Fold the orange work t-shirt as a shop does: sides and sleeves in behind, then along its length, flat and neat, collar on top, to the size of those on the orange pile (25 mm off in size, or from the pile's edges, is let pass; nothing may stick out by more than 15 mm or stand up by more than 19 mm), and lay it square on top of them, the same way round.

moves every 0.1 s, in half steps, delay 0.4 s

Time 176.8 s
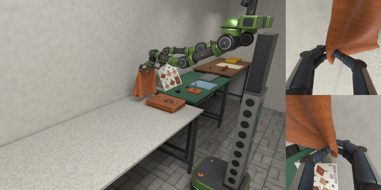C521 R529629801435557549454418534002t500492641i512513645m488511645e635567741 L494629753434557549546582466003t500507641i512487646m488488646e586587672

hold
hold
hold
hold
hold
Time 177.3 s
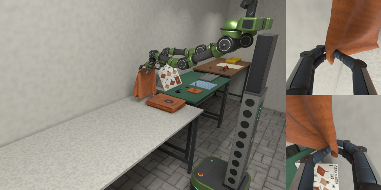C521 R529630801434557549454418534002t500492641i512513645m488511645e635571741 L494629754434557549546582466003t500507641i512487646m488488646e586589672

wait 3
R503498500505500507500 L496498502503500505500
R499498504508500512500 L491500508508500509500
R498500506511500515500 L488500511509500513500
R498500506511500515500 L489502509511500515500
R499502504509500511500 L493502508508500512500
R502506501508500509500 L497506503508500509500
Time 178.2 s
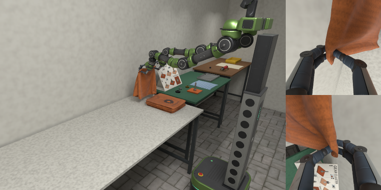C521 R529630801434557549455418534002t500492641i512513645m488511645e635571741 L494630754434557549546582466003t500507641i512487646m488488646e586589672

R506510500 L500510503
R507518498 L503518500505500504500
R511518496 L505518497
R514516493 L512518492500500500500
R519512487498500499500 L516514487498500499500
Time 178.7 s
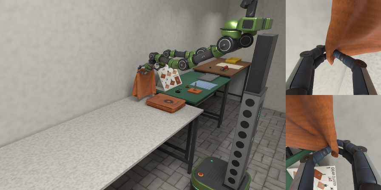C521 R527631803429546553463411528002t500493641i512513646m488511645e638578740 L491631756429547553538588472003t500507640i512487646m488488646e587591671

R523508483497500497500 L522510484497500497500
R526506483 L523506483498500496500
R527504481498500496500 L524504481497500495500
R526502483498500496500 L523500483
R523498483498500496500 L523500483497498497500
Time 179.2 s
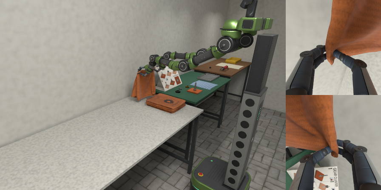C521 R528635803429546553463411528002t500493641i512513646m488511645e638581739 L492635756429546553537589472003t500507640i512487646m488488646e588593670

R522498484497500497500 L522500484497498497500
R523498483497500497500 L522498484
R523498483497498497500 L522498484498500496500
R523498483 L522498484498500496500
R522496484498500499500 L522498484
